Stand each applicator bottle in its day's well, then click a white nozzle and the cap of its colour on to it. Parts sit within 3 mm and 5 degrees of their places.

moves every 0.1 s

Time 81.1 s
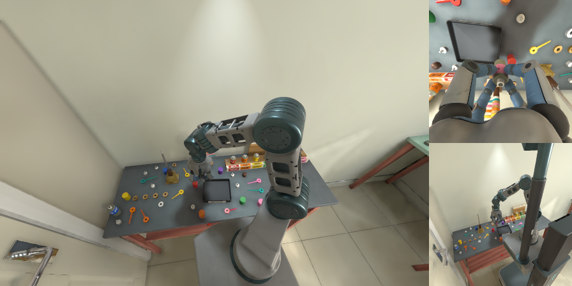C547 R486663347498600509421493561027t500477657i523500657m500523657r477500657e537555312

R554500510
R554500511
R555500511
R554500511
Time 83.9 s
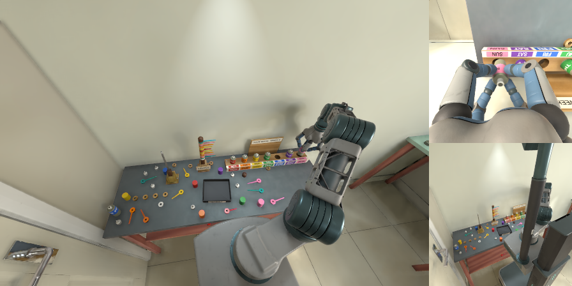C547 R632669397498600507420494560027t500477657i523500657m500523657r477500657e599580333

R504506506
R501504502
hold
hold
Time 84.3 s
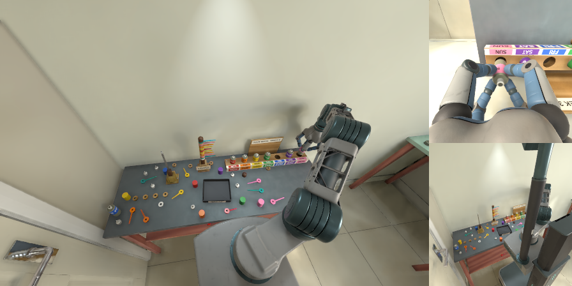C547 R634670399499600508420494560027t500477657i523500657m500523657r477500657e600582335

hold
hold
R499504501
R498509501
R498510501
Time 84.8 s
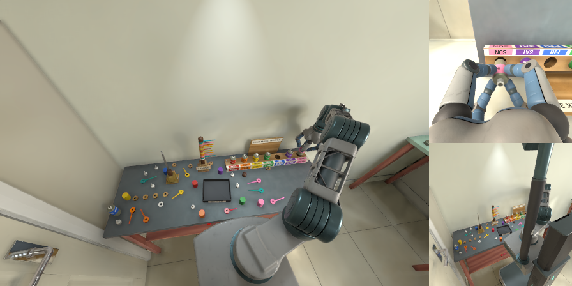C547 R633672399499600508420494560027t500477657i523500657m500523657r477500657e600583335

R500508500
R500508500
R500509500
R500510500
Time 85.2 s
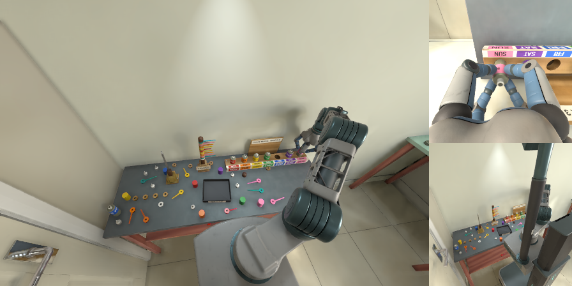C547 R633676399499600508420494560027t500477657i523500657m500523657r477500657e600585336

R500511500
R500509500
R500506500
R500503500
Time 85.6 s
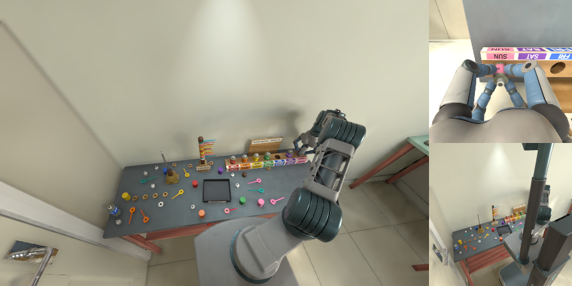C547 R633680399499600508420495560027t500477657i523500657m500523657r477500657e600586337

hold
hold
hold
R499500500t500504499i493500497m500493497r507500497
R500502500t500499500i499500500m500499500r499500500
